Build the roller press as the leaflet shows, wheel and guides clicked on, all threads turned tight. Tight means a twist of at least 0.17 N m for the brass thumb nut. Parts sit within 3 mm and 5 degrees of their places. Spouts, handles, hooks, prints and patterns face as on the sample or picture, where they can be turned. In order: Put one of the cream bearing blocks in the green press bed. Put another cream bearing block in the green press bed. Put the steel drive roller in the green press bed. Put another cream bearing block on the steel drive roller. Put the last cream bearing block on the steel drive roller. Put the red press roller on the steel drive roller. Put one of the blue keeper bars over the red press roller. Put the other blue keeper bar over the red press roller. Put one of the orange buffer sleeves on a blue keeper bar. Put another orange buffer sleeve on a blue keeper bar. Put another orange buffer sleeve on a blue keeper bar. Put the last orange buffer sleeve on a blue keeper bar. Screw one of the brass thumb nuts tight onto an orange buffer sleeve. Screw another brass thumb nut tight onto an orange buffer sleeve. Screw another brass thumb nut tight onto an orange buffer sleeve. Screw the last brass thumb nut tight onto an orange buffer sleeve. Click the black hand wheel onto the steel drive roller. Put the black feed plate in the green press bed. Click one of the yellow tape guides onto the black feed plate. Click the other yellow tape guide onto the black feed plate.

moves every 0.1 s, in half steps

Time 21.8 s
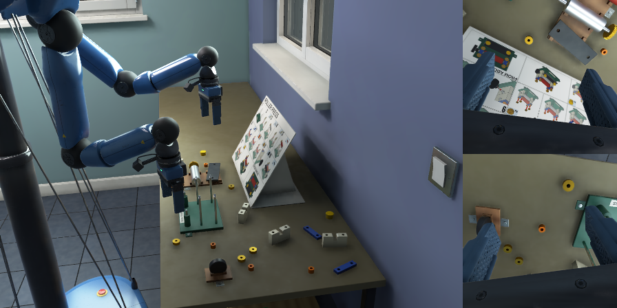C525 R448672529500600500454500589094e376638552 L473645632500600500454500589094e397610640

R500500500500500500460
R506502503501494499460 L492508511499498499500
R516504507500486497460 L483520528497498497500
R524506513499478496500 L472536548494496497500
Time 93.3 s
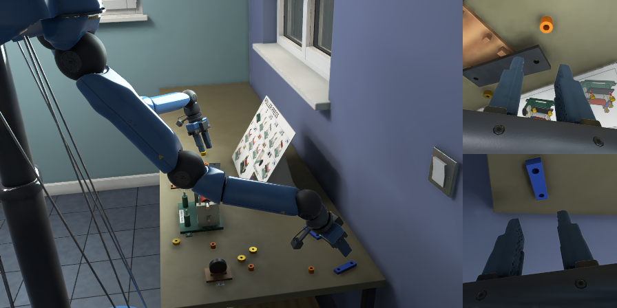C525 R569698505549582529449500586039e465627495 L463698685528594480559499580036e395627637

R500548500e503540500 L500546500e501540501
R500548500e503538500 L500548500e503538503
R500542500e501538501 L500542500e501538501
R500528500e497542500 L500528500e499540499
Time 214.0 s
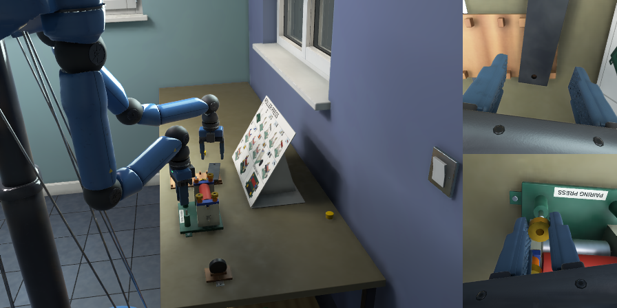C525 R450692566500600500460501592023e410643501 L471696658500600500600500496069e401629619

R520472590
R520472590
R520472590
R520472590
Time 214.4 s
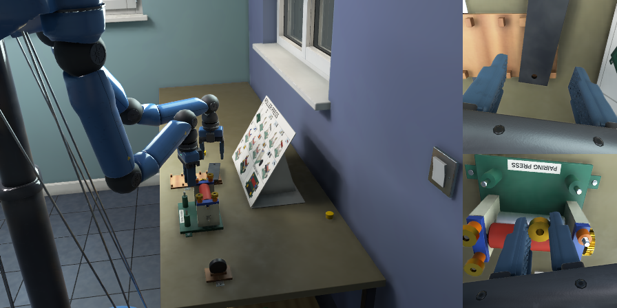C525 R456686589500600500459500591023e419641519 L471696658500600501600500496069e401629619

R519478580
R512498554
R506516525
R501514507
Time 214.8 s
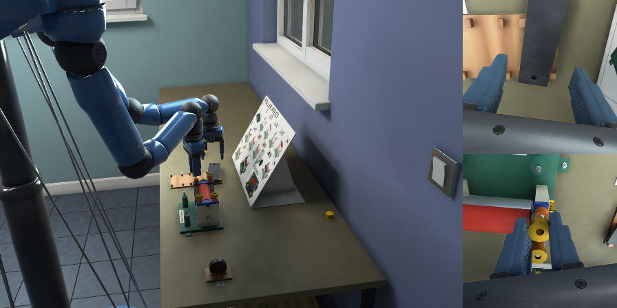C525 R459685601500600500459500591023e424637530 L471696659500600500600500496069e401629619

hold
hold
hold
hold
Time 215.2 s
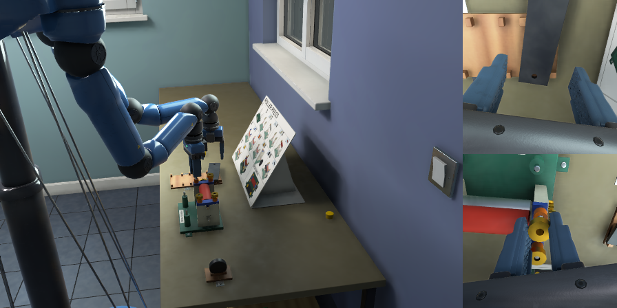C525 R459686601500600500459500591023e424637530 L471696658500600500600500496069e401629619

R500502500
R500504500
R500506500
R500506500
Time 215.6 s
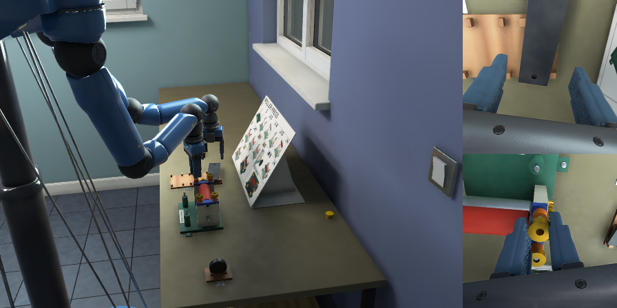C525 R459686602500600500459500591023e424637530 L471696658500600500600500496069e401629619

R500508500
R499510499
R500510500
R500508500
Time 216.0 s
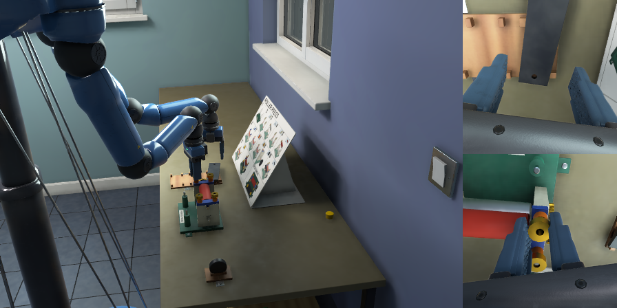C525 R459688601500600500459500591023e424637530 L471696658500600500600500496069e401629619

hold
R500500500
hold
hold
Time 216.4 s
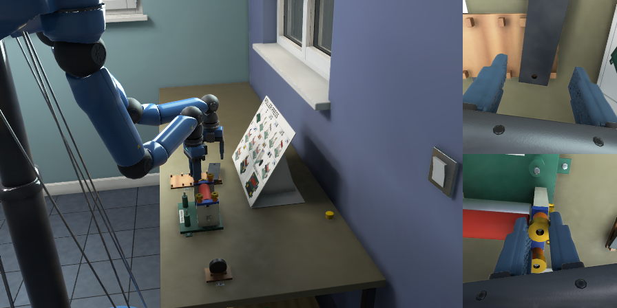C525 R458689601500600500459500591023e424637530 L471696658500600500600500496069e401629619

hold
hold
hold
R501500501500536500500
R501500501500574500500
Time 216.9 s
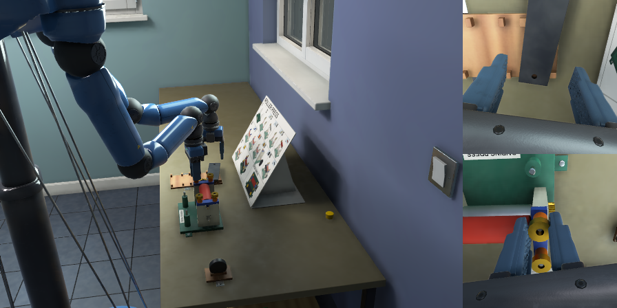C525 R458689602500600500470500595023e424637530 L471696658500600500600500496069e401629619

R501500501500586500500
R501500501500586500500
R501500501500586500500
R501500501500582500510
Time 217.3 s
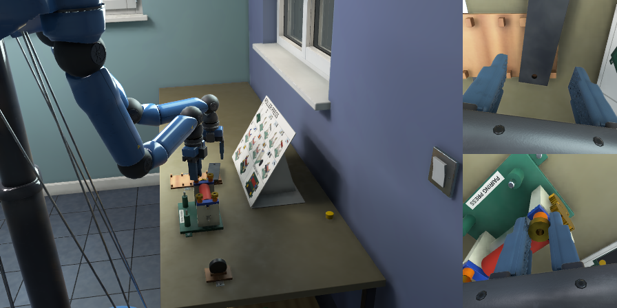C525 R458689602500600500542500591023e424637530 L471696658500600500600500496069e401629619

R501500501500550500504
R501500501500508500500
R501500501500458500500
R500500500500416500500
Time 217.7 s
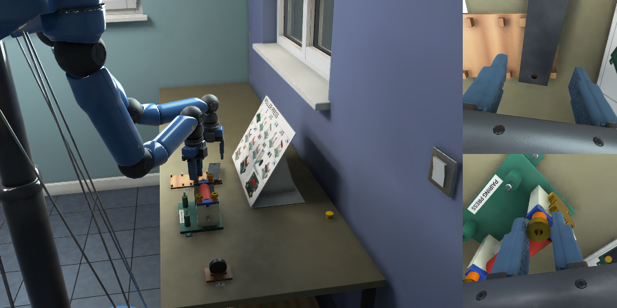C525 R459689602500600500534500594027e424637530 L471696658500600500600500496069e401629619

R499500499500400500500
R501500499500396500500
R501500499500396500500
R500498500500404500500
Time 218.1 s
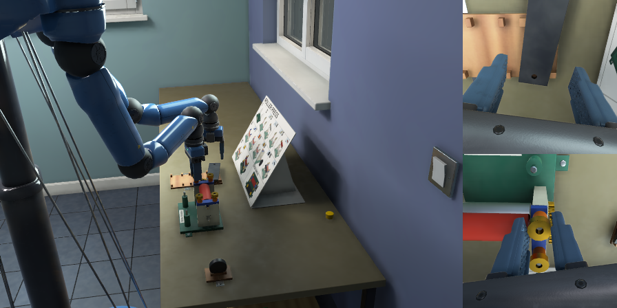C525 R459689602500600500465500594027e424637530 L471696658500600500600500496069e401629619

R497498500500440500500
R496500499
R486500492
R477498486500500500500
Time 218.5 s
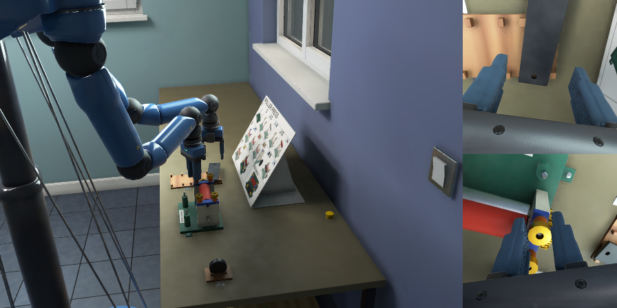C525 R457689601500600500442500581027e423637529 L471696658500600500600500496069e401629619

R484498485
R500500489
R517500503
R527500515
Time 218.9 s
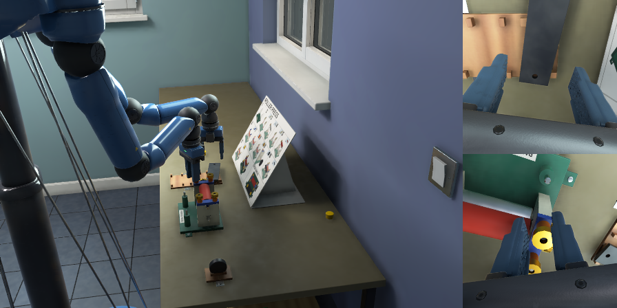C525 R456689599500600500441500581027e422638528 L471696658500600501600500496069e401629619

R533500521
R533500521
R517500517
R500498508
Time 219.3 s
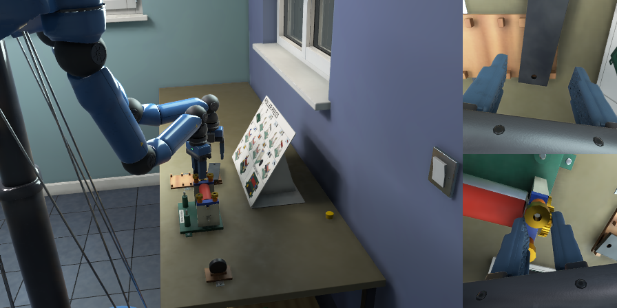C525 R462689604499600500442500581027e426635533 L471696658500600500600500496069e401629619

R484498496
R473500485
R469500480
R470500479
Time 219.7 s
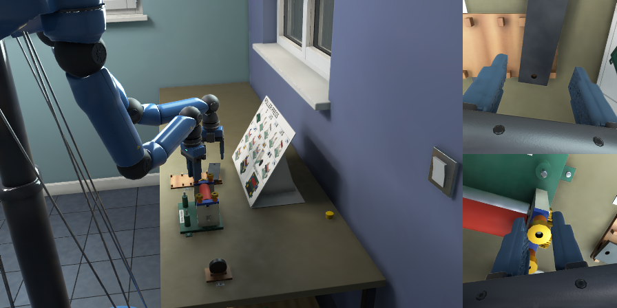C525 R457689601500600500442500581027e423637529 L471696658500600500600500496069e401629619

R484500482
R500500489
R516500504
R527500515
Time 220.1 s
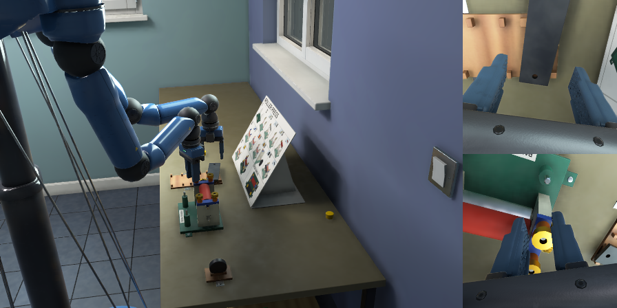C525 R457689600500600500442500581027e422638528 L471696658500600500600500496069e401629619

R534500520
R531500520
R517500517
R501498510
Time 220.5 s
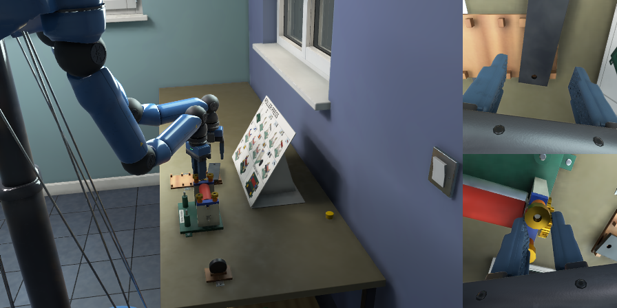C525 R462689604499600500442500581027e426636533 L471696658500600500600500496069e401629619

R486498497
R473500485
R467500479
R470500479
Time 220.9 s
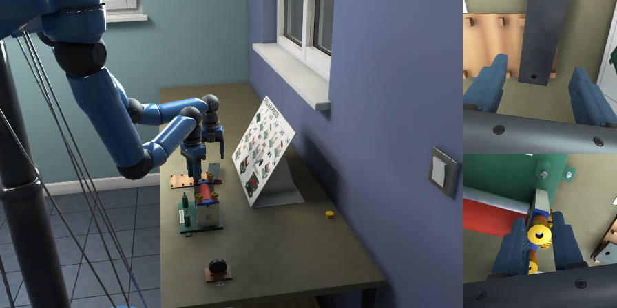C525 R457689601500600500442500581027e423637529 L471696658500600500600500496069e401629619

R486500483
R501500490
R516498504
R527500515
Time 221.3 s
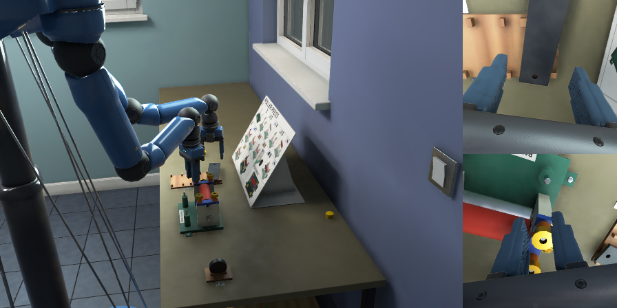C525 R457689600500600500442500581027e422638528 L471696658500600500600500496069e401629619

R534500520
R531500520
R517500517
R501498510
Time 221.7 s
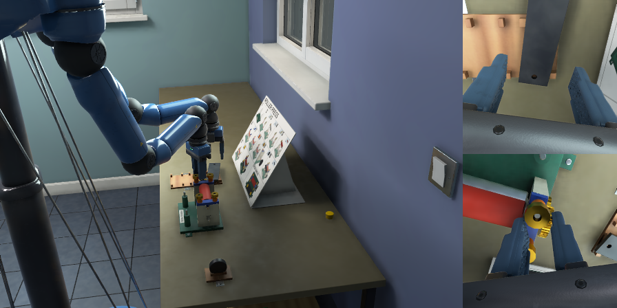C525 R462689604499600500442500581027e426635533 L471696658500600500600500496069e401629619

R484498496
R473500485
R467500479
R470500479
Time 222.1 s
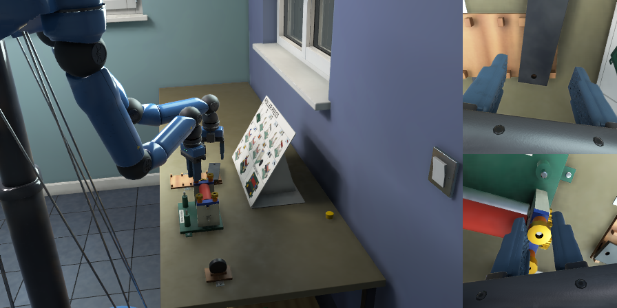C525 R457689601500600500442500581027e423637529 L471696658500600500600500496069e401629619

R486500483
R501500490
R516500504
R527500515
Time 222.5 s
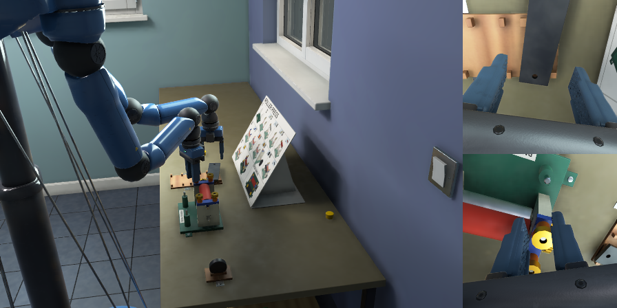C525 R457689600500600500442500581027e422638528 L471696658500600500600500496069e401629619

R534500520
R531500520
R517498517
R501498510
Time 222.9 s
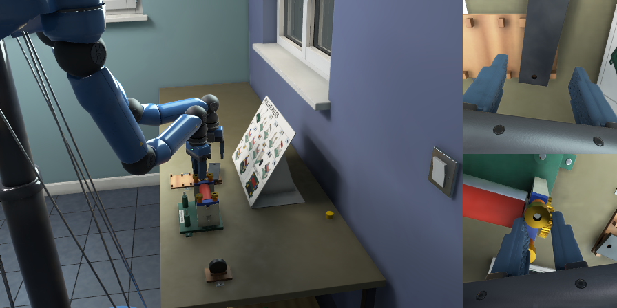C525 R462689604500600500442500581027e426635533 L471696658500600500600500496069e401629619

R484500496
R473500485
R467500479
R470500479
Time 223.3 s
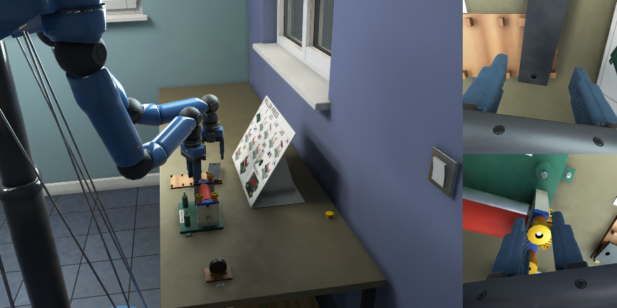C525 R457689601500600500442500581027e423637529 L471696658500600500600500496069e401629619

R486500483
R501500490
R517498503
R527500515
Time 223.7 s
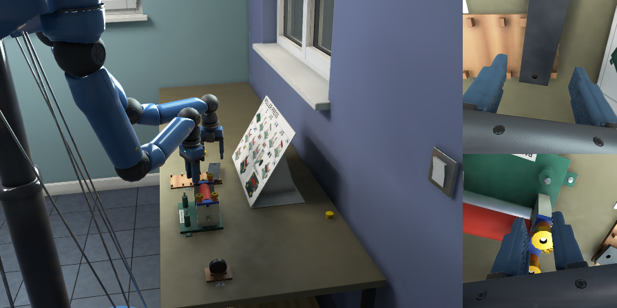C525 R456689600500600500442500581028e422638528 L471696658500600500600500496069e401629619

R534500520
R531500520
R521498513
hold
